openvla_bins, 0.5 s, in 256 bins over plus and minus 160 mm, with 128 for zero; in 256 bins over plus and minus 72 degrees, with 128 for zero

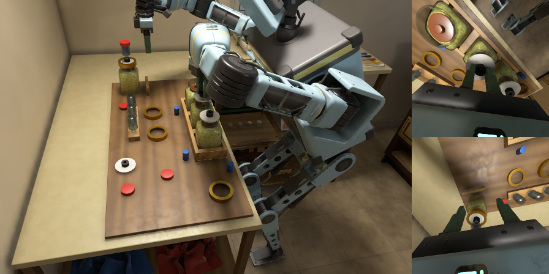R -236 -369 1202, -6 77 64, 21 63 -75, 70. L -11 -158 1049, -6 77 63, 67 50 -54, 23. Base. Camera 735, 5 -77 -64

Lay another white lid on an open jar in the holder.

128 128 128 128 128 128 163 128 131 131 128 128 128 35 128 128 128
